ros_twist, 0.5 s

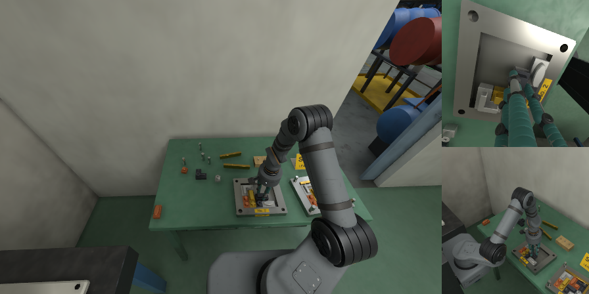R 469 -66 885, 0 0 -100, -50 -87 0, 30. Base. Camera 21 165 1696, 70 -3 -72, -4 -100 0

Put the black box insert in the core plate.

twist: {linear: {x: -0.008, y: 0.005, z: -0.026}, angular: {x: 0.00, y: 0.00, z: 0.00}}
gripper: {position: 0.018}
cmd_vel: {linear: {x: 0.000, y: 0.000}, angular: {z: 0.000}}
